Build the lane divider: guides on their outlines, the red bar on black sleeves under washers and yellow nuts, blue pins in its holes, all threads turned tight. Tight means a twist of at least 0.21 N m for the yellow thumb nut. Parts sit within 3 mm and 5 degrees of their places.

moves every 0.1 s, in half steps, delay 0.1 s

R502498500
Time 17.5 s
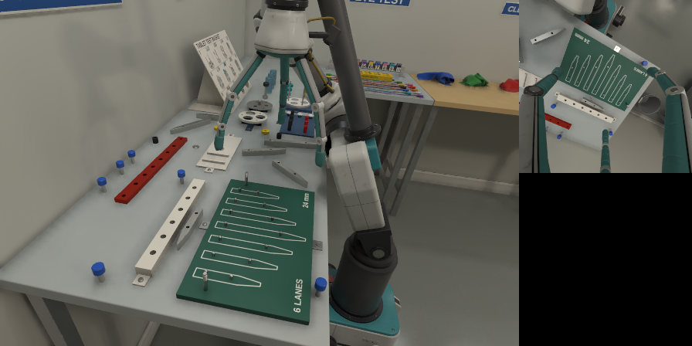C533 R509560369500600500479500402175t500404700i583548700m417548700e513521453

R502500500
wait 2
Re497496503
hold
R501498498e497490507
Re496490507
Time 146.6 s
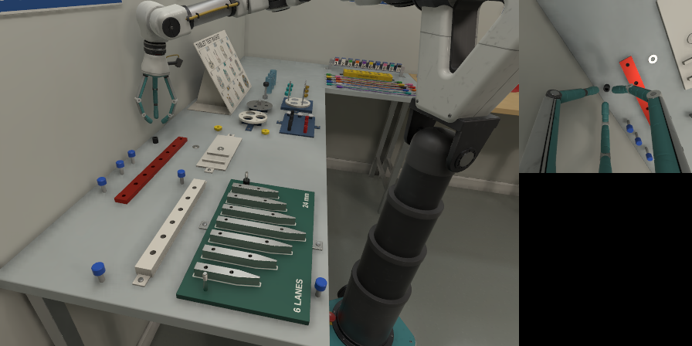C533 R423599476490599502532505405030t500479699i519510699m481510699e515505507

R490538484500500510500
R495560489501500512500
R501570494
R501562498e493522487
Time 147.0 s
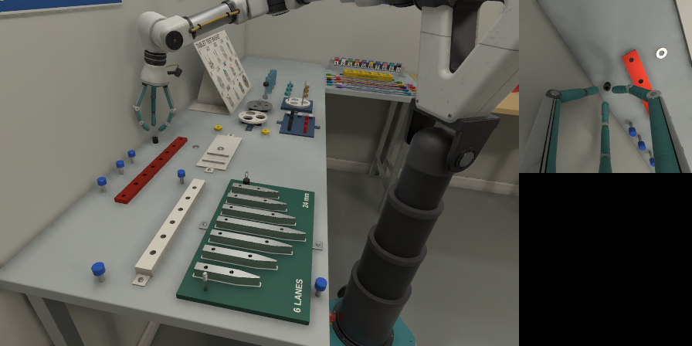C533 R421607473484599502532507405030t500479699i519510699m481510699e514507506

R501544498e491514488
R501528498e491508490
R503514497
R504506499
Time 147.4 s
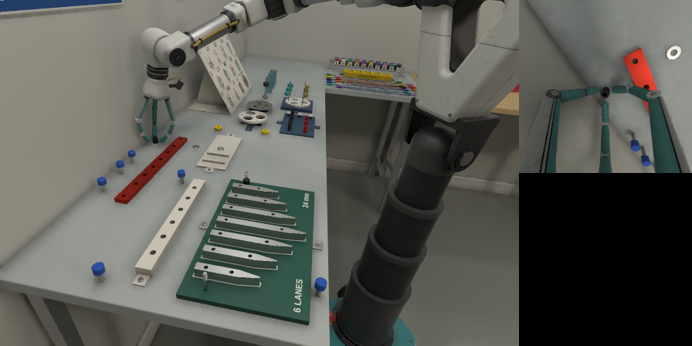C533 R420615473484599502532508405030t500479699i519510699m481510699e513510504

R504502499
hold
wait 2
Rt500505500i496498500m504498500
Rt500510500i491495500m509495500
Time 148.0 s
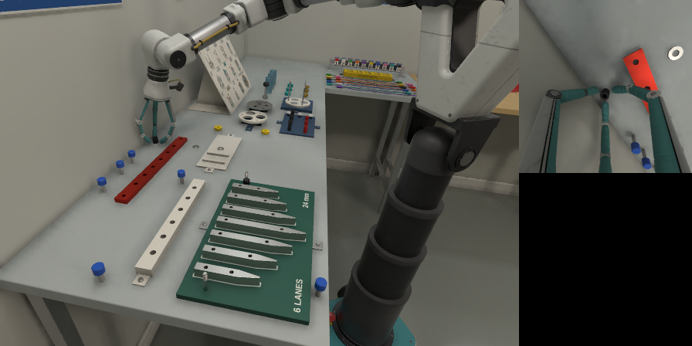C533 R421616473483599502532508405030t500479699i519510699m481510699e513510504

Rt500503499i496498499m504498499
Rt500507498i491495497m510495497
Rt500503500i501501500m503499500
Rt500503500i497499500m503499500
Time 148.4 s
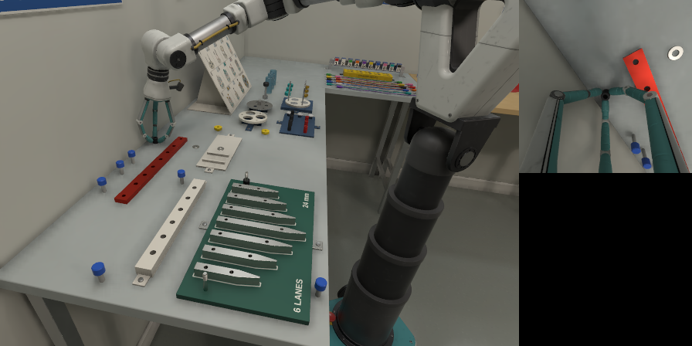C533 R421616473483599502532508405015t500485698i512507698m488507698e513510504

Rt500506498i490494497m509495497
Rt500509496i485491494m513492494
hold
Rm513493495
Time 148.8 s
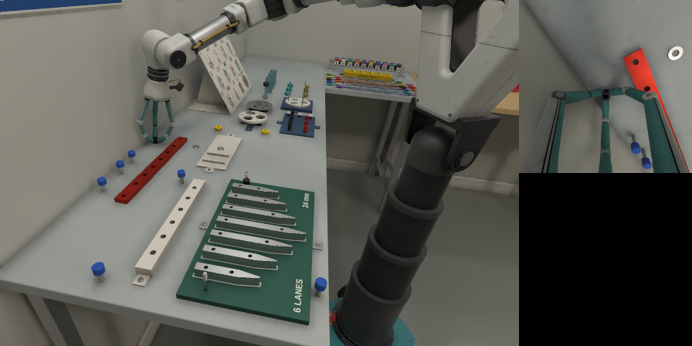C533 R421616473483599502532508405012t500488698i512507698m489506698e513510504

hold
Rt500509497i486492494
Ri485492494m514493495
hold
R503486497t500510497i484491494m515493494
R503468497
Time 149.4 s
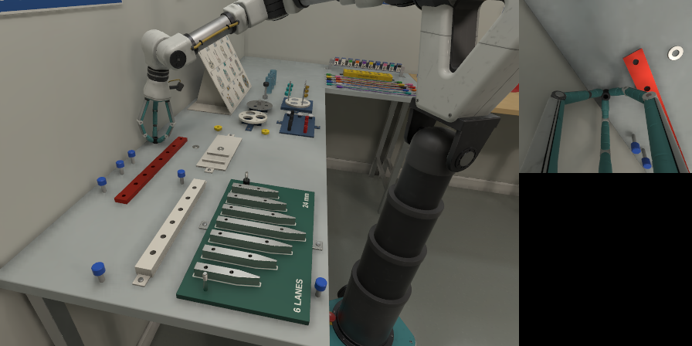C533 R421616473483599502532508405012t500488698i511507698m489506698e513510504

R507438488500504500500
R514406474500510500500
R525394447500520498500
R537402420499530496500
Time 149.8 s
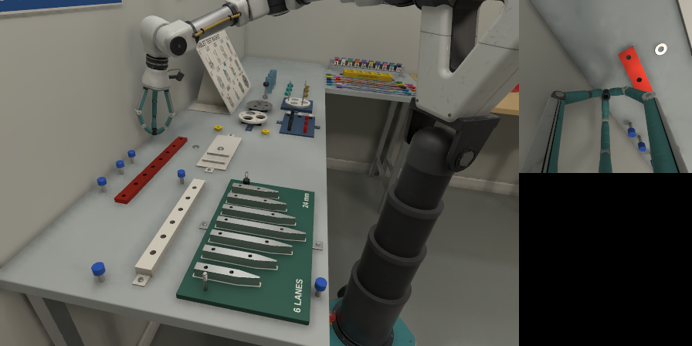C533 R422604471483599503528508404012t500488698i511507698m490506698e514508506

R547428393497536497500
R555456374497540497500
R557478365497542497500e466504467
R559490365499542496500e459514456
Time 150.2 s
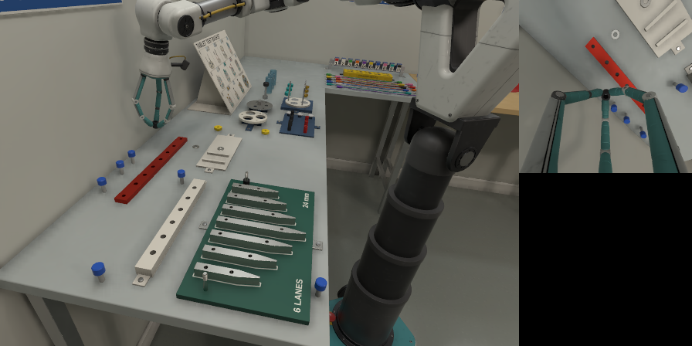C533 R430593452486599505507506400012t500488698i511507698m490506698e513505505

R560496363499542496500i484491493m516494494e458516452
R560498363499542496500
R561498365500542498500
R561498365500542498500
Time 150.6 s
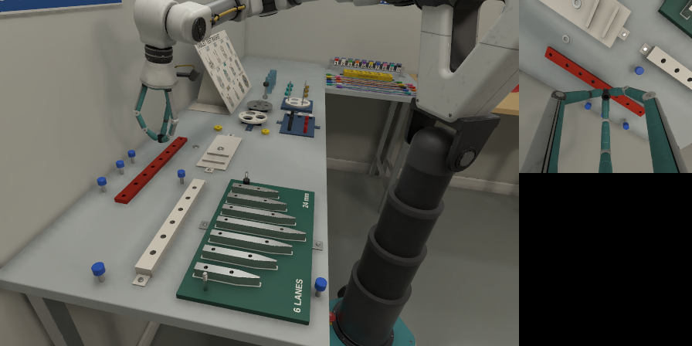C533 R440593429489599508481506402012t500488698i512507698m490506698e505508496

R561498365500542498500
R560498363500542498500e454524416
R560496363500542498500e454522408
R560496363500542498500e456522401
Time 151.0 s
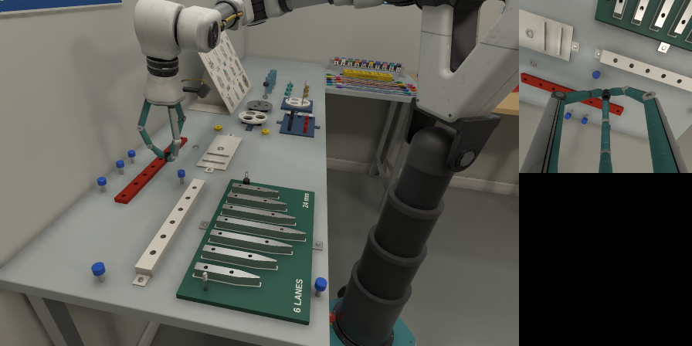C533 R451593405493599510457506410012t500488698i512507698m490506698e496513482

R561498365500542500500
R561498365500542500500
R561498365502542500500
R561498365502542500500
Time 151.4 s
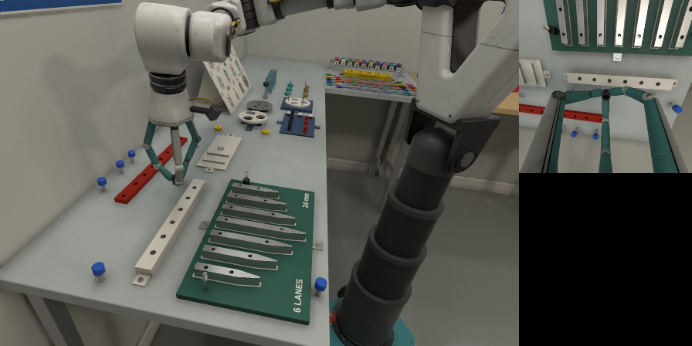C533 R461593381496599512436506424012t500488698i512507698m490506698e489518463

R558498363502544501500e485520374
R561498365502542501500e493518372
R561498365502542501500e492492370
R561500365502542501500e498486369
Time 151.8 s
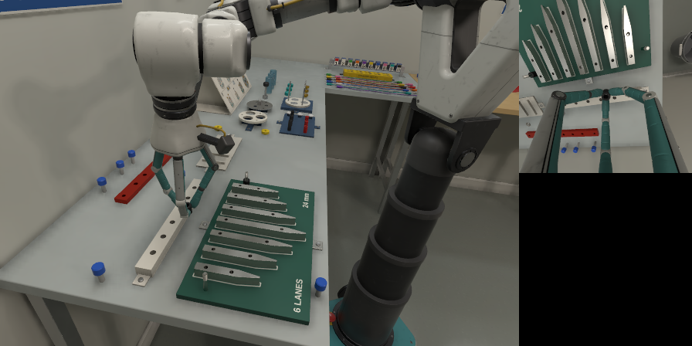C533 R472593357499599515418508443012t500488698i512507698m490506698e486522440

R553508377502538501500e507492379
R547524394502532501500e518512393
R536536424502522501500e521520425
R522540456500514502500
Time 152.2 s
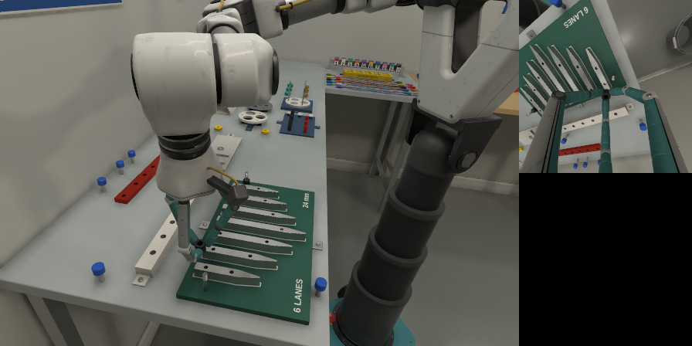C533 R481595337502599517408508463012t500488698i512507698m490506698e487521418

R510530481
R505516495
Rt500508497i483491493m516494494
R502500500
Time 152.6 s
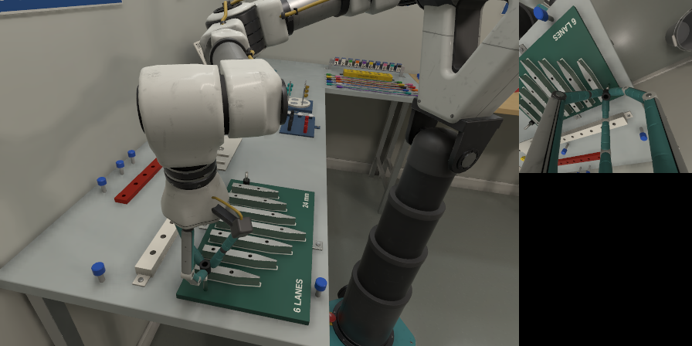C533 R483601333502599517406508467012t500488698i512507698m490506698e490524412

hold
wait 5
R502500500
hold
hold
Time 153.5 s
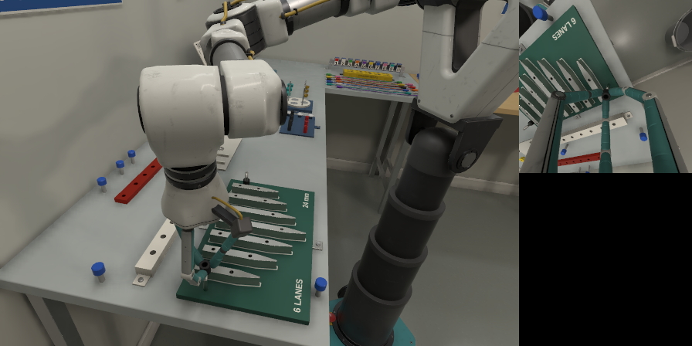C533 R483601333502599517406508467012t500488698i512507698m490506698e490524412

R502500501496500501500i482492493
R503500503490500502500
R503502505486500503500
R505504505485500506500
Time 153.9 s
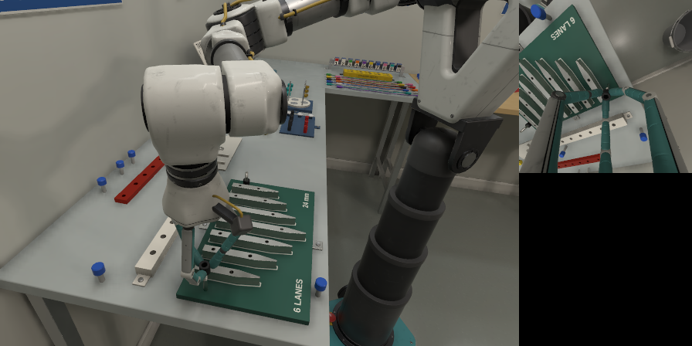C533 R483601333501599513406506467012t500488698i511507698m490506698e490525414

R503508503489500505500
R504510501492500502500
R502512500
R503512497
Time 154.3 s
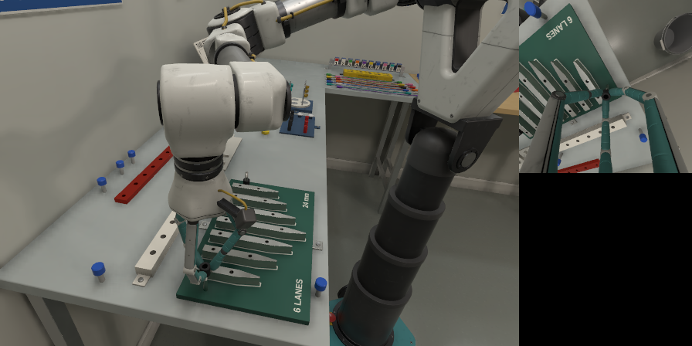C533 R483603334500600507406502466012t500488698i511507698m490506698e489527420

R501512498
R503512497
R502512500
R502512500
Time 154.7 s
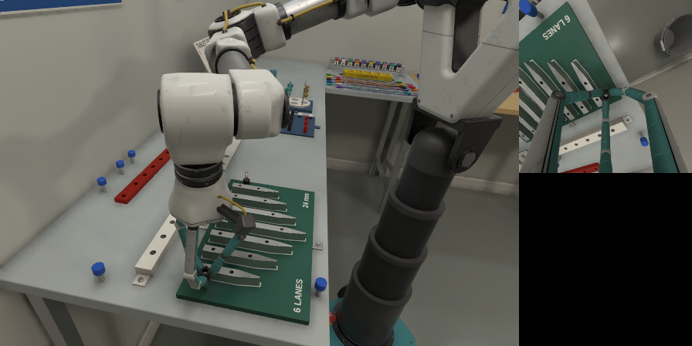C533 R483605333500600506406502466012t500488698i511507698m490506698e490528420

R502512500
R504512499
R504512499t501507498i482491492
R504510499
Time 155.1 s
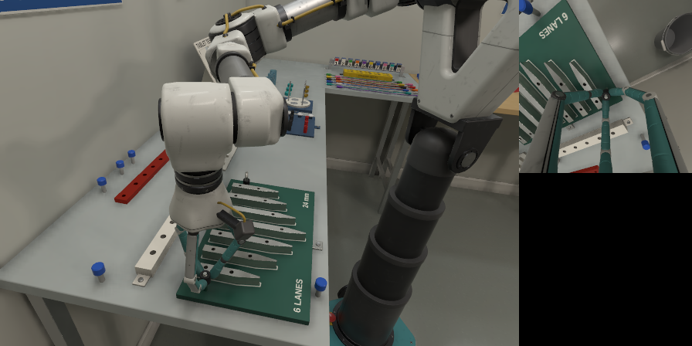C533 R483608333500600507406502466012t500488698i511507698m490506698e490529420

R502510500
R501512498
R501512498
R502512500
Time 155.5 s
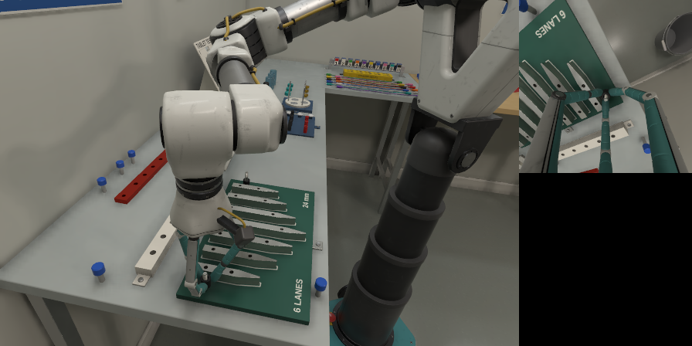C533 R483610333500600506406502466012t500488698i511507698m490506698e491530420

R502510500
R502512500
hold
R504504499
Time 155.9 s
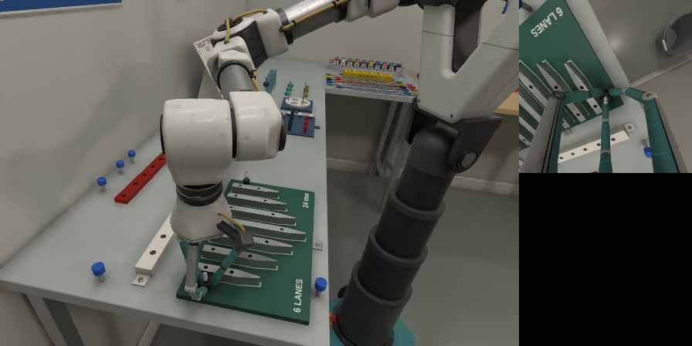C533 R483613333500600507406502466012t500488698i511507698m490506698e491531420

hold
R504500499
hold
hold
Rt500504499i491496497m508497497
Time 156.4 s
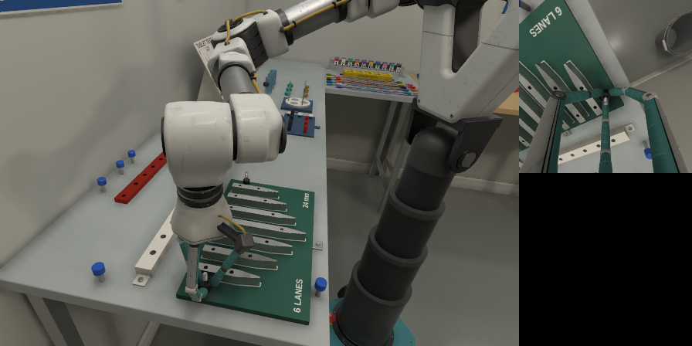C533 R483613333500600506406502466013t500487699i512507699m489507698e491532420

Rt500500501i500500501m501500500
Rt500499500i501500500m499501500
Rt500498500i501501500m499501500
Rt500498499i501501499m499501500
Rt500497500i502501500m498501500
Rt500491500i508504500m492505500
Rt500485501i513507501m487507501
Rt500482501i516509501m484509501
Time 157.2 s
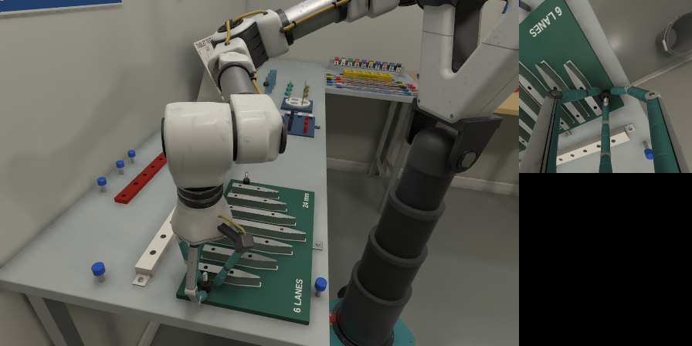C533 R483613333500600506406502466028t500479699i518510699m483510699e491532420

Rt500487501m488507501
Rt500492500m491505500
Rt500493501m496502500
Rt500492501i501501500
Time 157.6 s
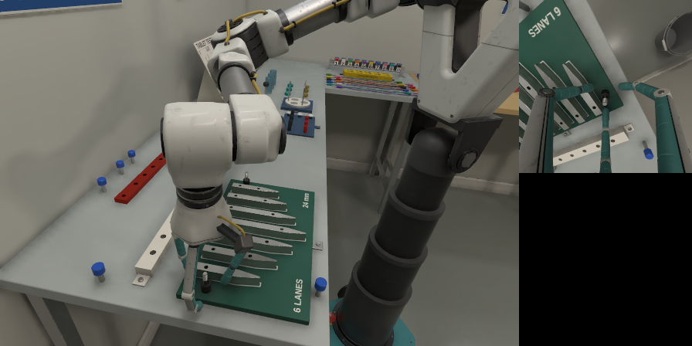C533 R483613333500600506406502466058t500467699i531518700m468519700e491532420

Rt500492501
R504498501t500491501
Rt500491501
R505488505t500490501
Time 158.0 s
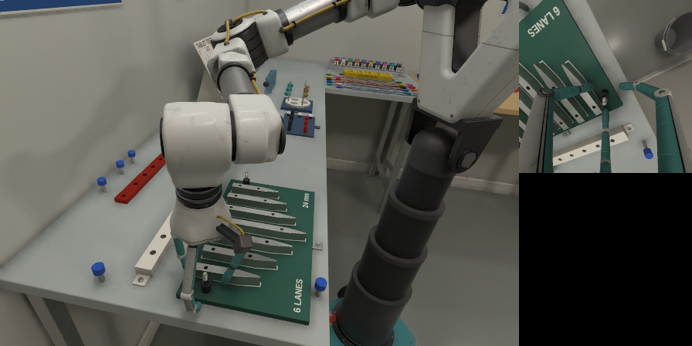C533 R482613333499600506406502466060t500466699i532519700m467519700e491532420

R502470510
R491452531500504500500t500490501e483474533
R471442568500508500500t500492500
R453450606500514500500
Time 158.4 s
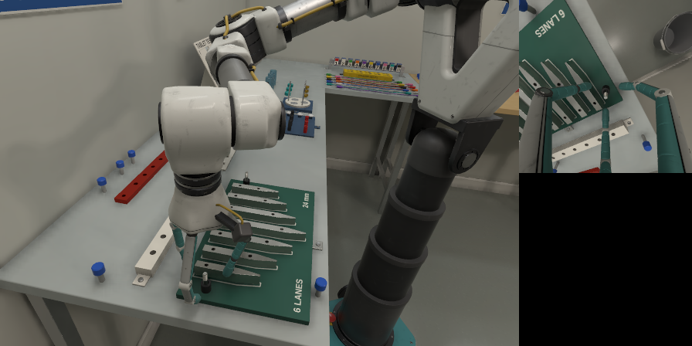C533 R482608335499600506405501468064t500460700i532519700m467519700e490530421

R441466625498518500500t500503500
R436484632498520500500t500507500
R435494634498520500500e506482622
R435496634498520500500e511480619
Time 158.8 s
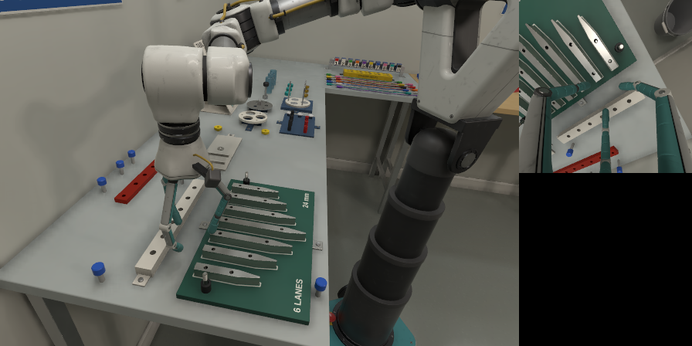C533 R471603357500600504402501478063t500461700i532519700m467519700e488526441

R437496634498520500500t500501500e519480615
R437498634500522502500e523480608
R435498632499522502500
R435498634498522500500
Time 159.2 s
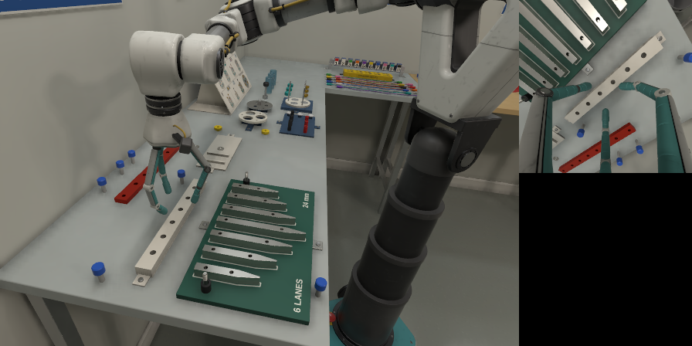C533 R459603381500600503400500491062t500462700i532519700m467519700e491523462

R435498634498520500500
R435496634498520500500
R435496634498520500500e531476571
R433498635498522500500e529474563
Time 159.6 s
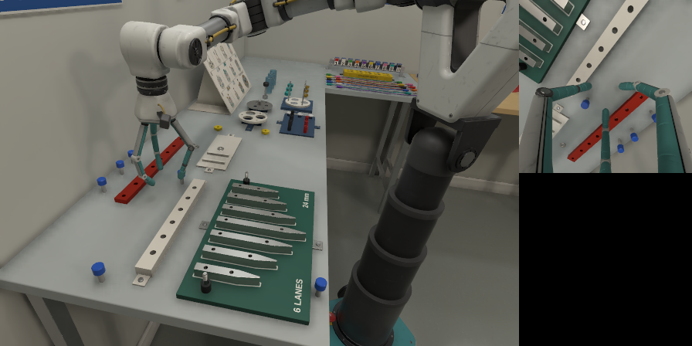C533 R446603405500600501400500504062t500462700i532519700m467519700e496520478

R435498634498522500500
R439504627499520502500
R448516611500516502500
R462526583500512500500
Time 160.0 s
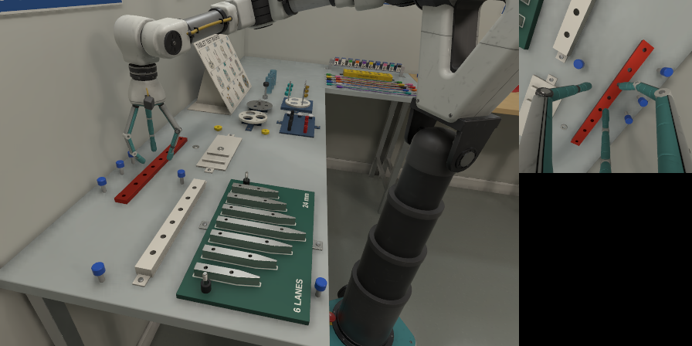C533 R435604428500600500401500516062t500462700i532519700m467519700e501516489

R476532549
R489526523500504502500
hold
R502504501
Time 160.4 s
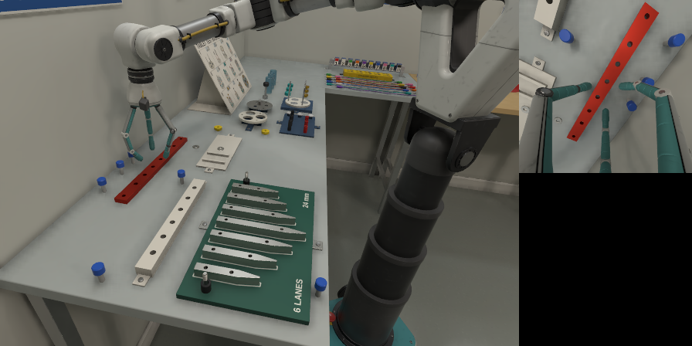C533 R430609437500600500402500521062t500462700i532519700m467519700e503517490

hold
hold
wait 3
R503506497
R506514499
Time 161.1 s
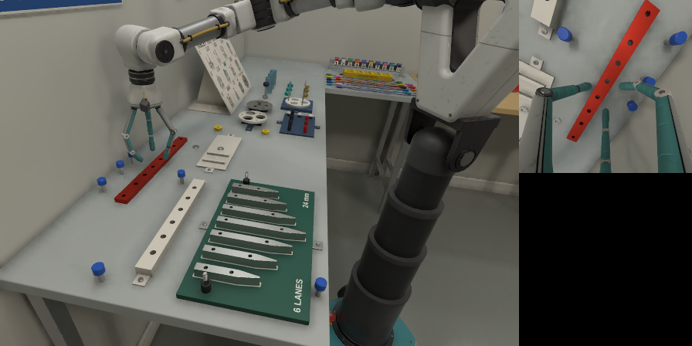C533 R430609437500600500402500521062t500462700i532519700m467519700e503517491

R506526499
R504532499
R504528499
R503520497
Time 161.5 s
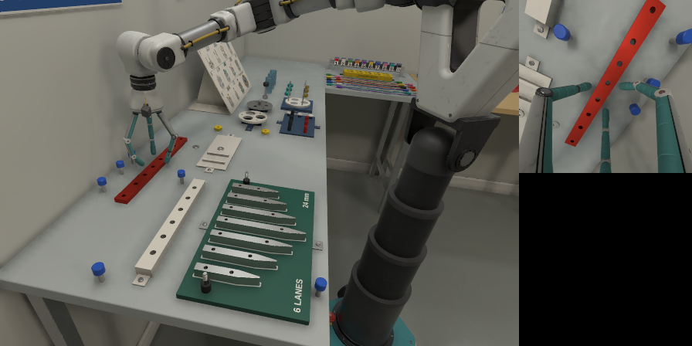C533 R430614437500600500402500521062t500462700i532519700m467519700e503519490

R503510497
hold
hold
hold
